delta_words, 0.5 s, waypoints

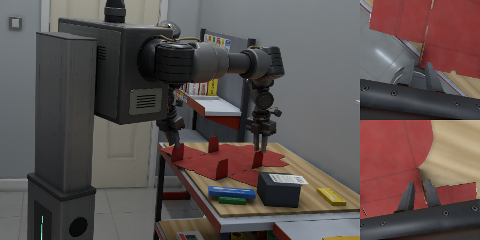R 358 509 1758, 10 99 11, 71 0 -70, 23. L 20 509 1738, 25 93 25, 71 0 -70, 24. Base. Camera 599, 2 23 97, 100 -8 0

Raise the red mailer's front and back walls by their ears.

R right 5 down 16 away 3 ccw 1 close 23 L right 6 down 16 away 3 tipaway 0 close 24 B500500500
